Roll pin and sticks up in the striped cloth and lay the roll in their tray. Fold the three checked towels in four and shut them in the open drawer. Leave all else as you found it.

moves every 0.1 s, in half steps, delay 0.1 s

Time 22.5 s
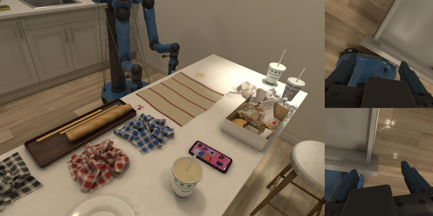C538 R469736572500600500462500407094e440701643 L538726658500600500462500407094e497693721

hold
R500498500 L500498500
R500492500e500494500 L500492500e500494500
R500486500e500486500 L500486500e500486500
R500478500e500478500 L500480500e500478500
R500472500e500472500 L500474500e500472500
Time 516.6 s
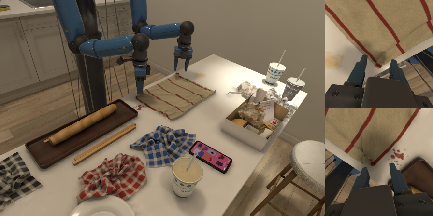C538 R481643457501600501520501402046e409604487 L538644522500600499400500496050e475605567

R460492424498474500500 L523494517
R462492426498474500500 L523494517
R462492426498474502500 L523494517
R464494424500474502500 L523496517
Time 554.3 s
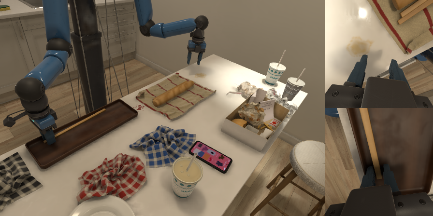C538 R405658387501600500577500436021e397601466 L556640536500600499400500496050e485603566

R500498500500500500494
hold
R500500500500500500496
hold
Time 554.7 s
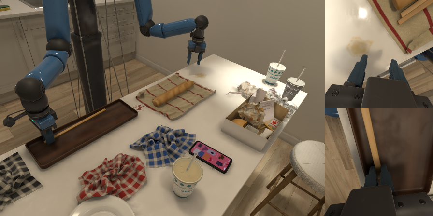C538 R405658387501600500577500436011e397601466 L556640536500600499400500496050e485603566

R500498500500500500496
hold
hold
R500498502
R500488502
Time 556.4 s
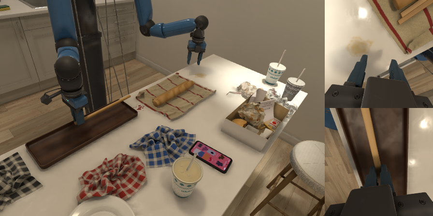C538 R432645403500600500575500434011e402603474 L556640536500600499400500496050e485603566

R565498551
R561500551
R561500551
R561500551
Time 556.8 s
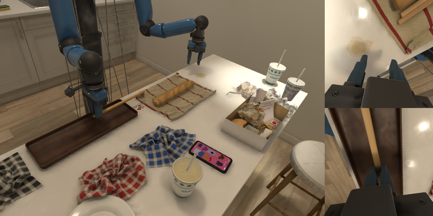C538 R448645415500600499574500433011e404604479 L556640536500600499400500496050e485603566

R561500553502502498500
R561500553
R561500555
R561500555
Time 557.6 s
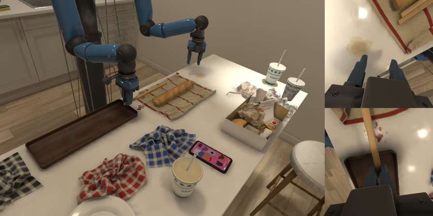C538 R475645439500600500574500433011e410603483 L556640536500600499400500496050e485603566

R555502549
R551502549
R549500547
R544502544500502500500
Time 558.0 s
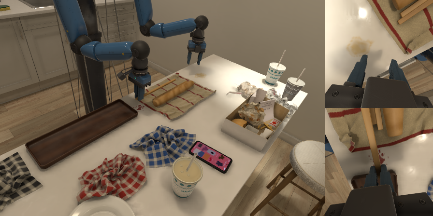C538 R487646450500600500574500433011e416602484 L556640536500600499400500496050e485603566

R540504542
R538506540
R536510538
R534514534
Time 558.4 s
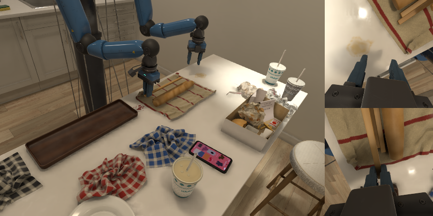C538 R494647458500600500573500432011e420601484 L556640536500600499400500496050e485603566

R530516532
R523514525
R517510517
R507506510
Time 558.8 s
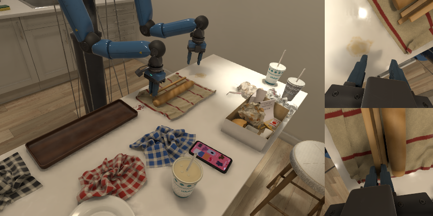C538 R501651464500600500573500432011e424600486 L556640536500600499400500496050e485603566

hold
hold
hold
R502502500
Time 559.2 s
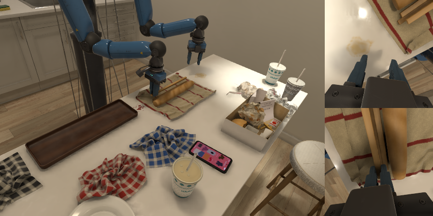C538 R501651465500600500573500432011e424600486 L556640536500600499400500496050e485603566

R502506498
R502510498
R502512498
R504512496
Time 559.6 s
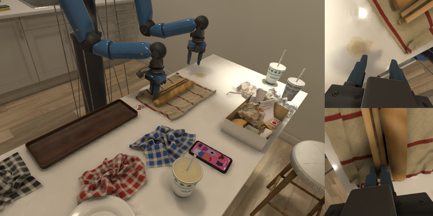C538 R501653464500600500573500432011e425600485 L556640536500600499400500496050e485603566

R504512496500500498500
R502512498
R502508500
hold
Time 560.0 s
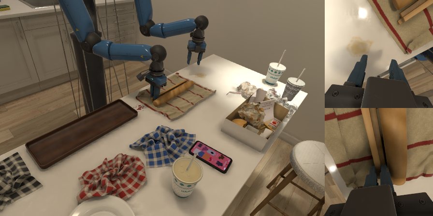C538 R502656464501600500573500432011e425600485 L556640536500600499400500496050e485603566

R500500500
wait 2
R498500500500500500514
R500500500500500500507
hold
R500498500
hold
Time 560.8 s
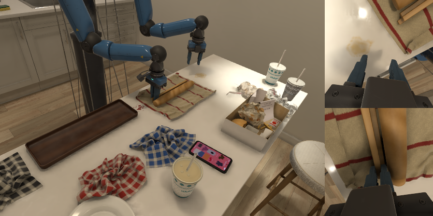C538 R502656464500600500573499432018e425600485 L556640536500600499400500496050e485603566

hold
hold
hold
R500492502 L496500498498496500500
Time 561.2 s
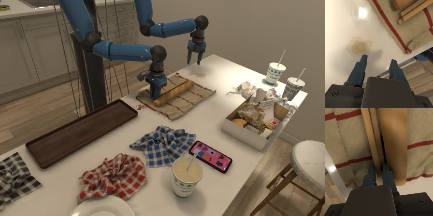C538 R502656463501600500573499432018e425600485 L556640536500600499400500496050e485603566

R498482502 L494502498498494498500
R498472502 L490502497496490498500
R498470502500502500522 L488502495494486498500
R498476502500512498500 L486504495494486496500
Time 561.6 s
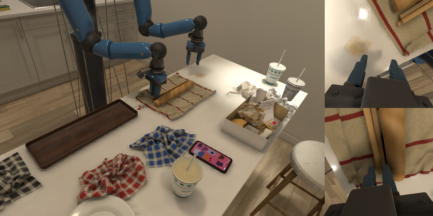C538 R502650464501600500573499431018e425600485 L554640535501600496401501488050e483604567

R496484502500522496500 L486504495494486496500
R492488502498528494500 L486504495494486498500
R488490503498532494500 L486504495494486498500
R484490501498534494500 L486504495494486496500
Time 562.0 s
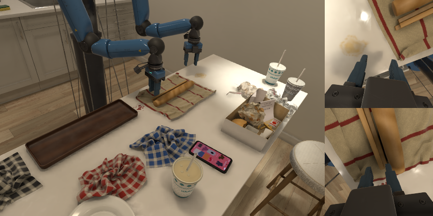C538 R500647464504600498557496418040e422601486 L551641533504600492403502478050e478605568

R482492501498534494500 L486504495494486496500
R480494503498532492500 L486504495494486498500
R478494503500532492500 L486504495494486498500
R478494503500534494500 L486504495494486496500
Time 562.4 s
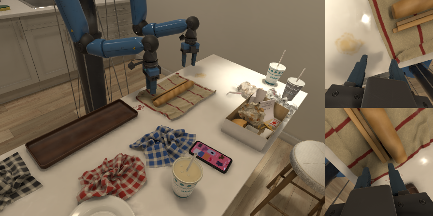C538 R496646465509599495534492406040e415603488 L548642532507599488406503467050e473605570

R480494503498534494500 L486504495494486496500
R480496503498532494500 L488504495494484498500
R480498503498532494510 L488504495494484498500
R482498503498532494500 L486504495494486496500
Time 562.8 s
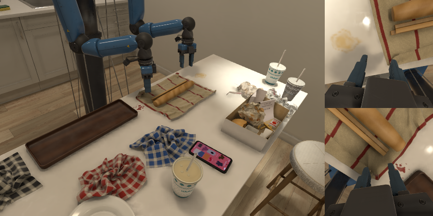C538 R491645466512599491509490401040e409604490 L545644531511598485410503456050e469606573

R484498503500532494500 L486504495494486496500
R486500503500532492500 L486504495494486498500
R490500503499532490500 L488504495494486498500
R490500505501532488500 L488504495494486498500
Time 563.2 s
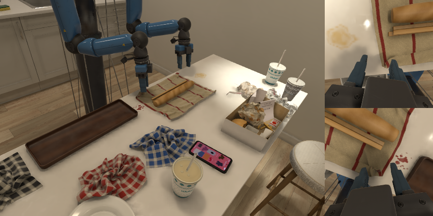C538 R489645466515598487484489402050e404605492 L542645530515597482416503446050e464606575

R490498503501532488500 L488504495494486496500
R488500503501532488500 L486504495494486496500
R490500503501532488500 L486504495494486496500
R490502503501530488500 L486504495494486498500
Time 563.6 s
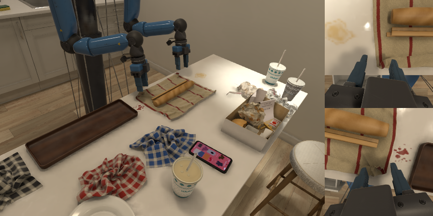C538 R486645467521596483459493409050e398606493 L539645529519596479422502437050e459605578

R492502502501530488500 L486504495494486498500
R492502502501532490500 L488504495494486496500
R494502502499530490500 L488504497494486496500
R494502502500524492500 L490502497494488498500
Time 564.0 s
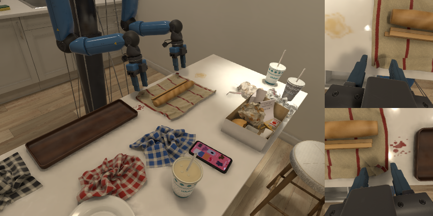C538 R485645467524595479438498421050e393606494 L536646527524594477429500429050e454604581

R496502502502518492500 L492502498496492498500
hold
R500500500500502500500
hold
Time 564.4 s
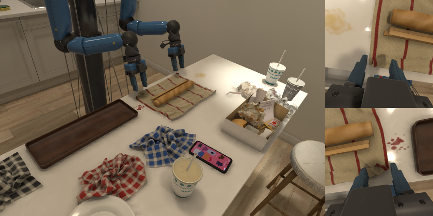C538 R484646467526594477432500427050e392606494 L535647527525594476432500427050e453604582

hold
R502506500 L502506500500500500503
R504514498498500498500 L502514500
R506520496 L504522500498500498500
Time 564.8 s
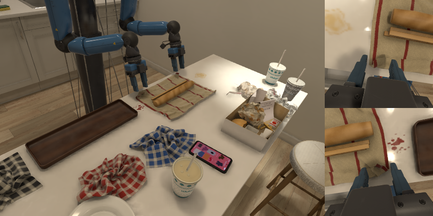C538 R485647467526594476432500427050e392606494 L536648527525594476432500427050e453604582

R506524496498500498500 L506528498
R508526496 L506530500498500498496
R508526496498500498500 L506528500498500498500
R508520496 L504524500498500498500
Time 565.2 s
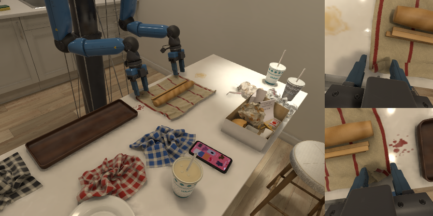C538 R487653466527593475432500427050e392606494 L537655527527593475432499427053e452604582

R504514498500500498500 L502516500498500498506
R502506498 L500508500
hold
R500500500
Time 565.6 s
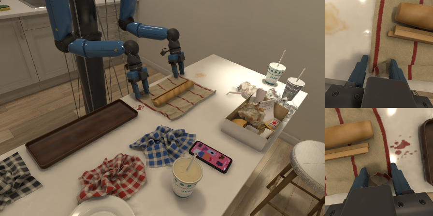C538 R487655466528593475432501427050e392606494 L537657527527593474432499427048e452604582

hold
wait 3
R500500500498500500496 L500498500500500500496
hold
hold
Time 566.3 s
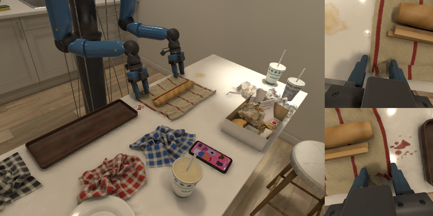C538 R487655466528593474432500427050e392606494 L537657527527593474432499427049e452604582

hold
R500500500502500500496 L500500500500500500496
hold
R500498500500500500496 L500500500500500500496
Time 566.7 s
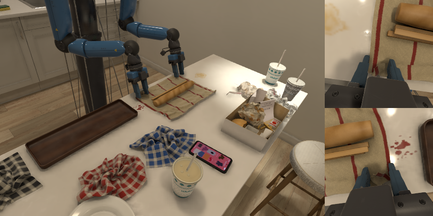C538 R487655466528593475432500427043e392606494 L537657527527593474432499427041e452604582

hold
R500500502500500500496 L500500500500500500496
hold
R500500500500500500497
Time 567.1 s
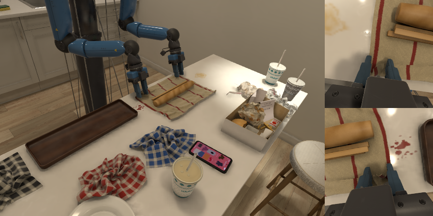C538 R487655466528593475432500427035e392606494 L537657527527593474432499427033e452604582

hold
R498498500500500500496 L500498500500500500496
hold
R500500500500500500497 L500500500500500500496
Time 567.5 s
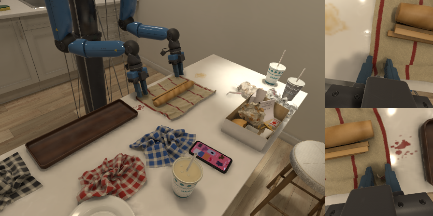C538 R487655466528593475432500427028e392606494 L538657527527593474432499427029e452604582

hold
L500500500500500500497
hold
hold
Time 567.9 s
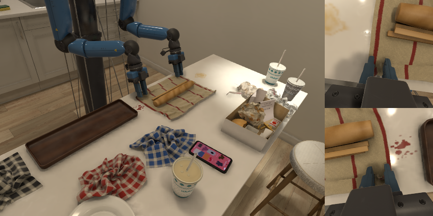C538 R487655466528593475432500427025e392606494 L537657527527593474432499427022e452604582

hold
R500500500500500500496 L500500502500500500496
hold
L498500500500500500497
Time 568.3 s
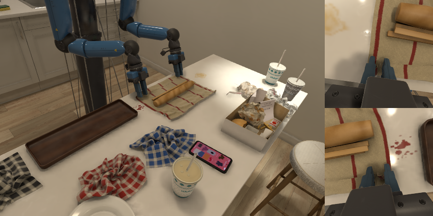C538 R487655466528593475432500427025e392606494 L538657527527593474432499427018e452604582

hold
hold
R500498500500500500496
hold
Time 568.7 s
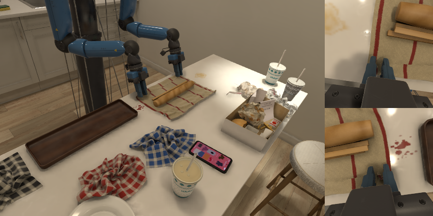C538 R487655466528593475432500427017e392606494 L537657527527593474432499427015e452604582

hold
R498500500500500500496 L500500500500500500496
hold
R500500500500500500497
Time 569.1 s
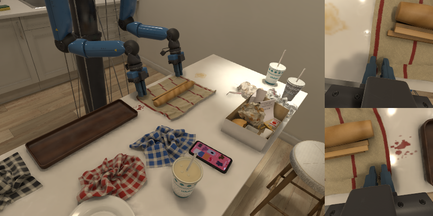C538 R487655466528593475432500427013e392606494 L537657527527593474432499427015e452604582

hold
R500500500500500500497 L500498500500500500497
hold
R500500500500500500506 L500500500500500500503
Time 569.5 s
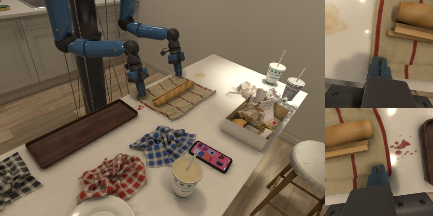C538 R487655466528593475432500427003e392606494 L537657527527593474432499427006e452604582

hold
hold
hold
R500500500500500500497 L500500500500500500497
